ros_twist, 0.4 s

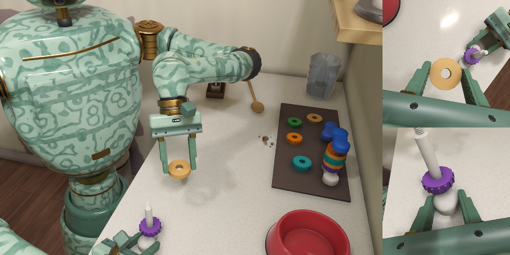R 517 -51 18, -39 82 -42, 90 43 0, 39. L 480 70 161, 42 -20 -89, -42 -91 0, 52. Base. Camera 953 -243 667, -66 48 -58, 59 81 0

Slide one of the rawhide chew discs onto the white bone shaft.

right_twist: {linear: {x: 0.000, y: 0.000, z: 0.000}, angular: {x: 0.00, y: 0.00, z: 0.00}}
right_gripper: {position: 0.000}
left_twist: {linear: {x: 0.044, y: -0.201, z: -0.019}, angular: {x: -0.05, y: -0.04, z: -0.43}}
left_gripper: {position: 0.047}
cmd_vel: {linear: {x: 0.000, y: 0.000}, angular: {z: 0.000}}
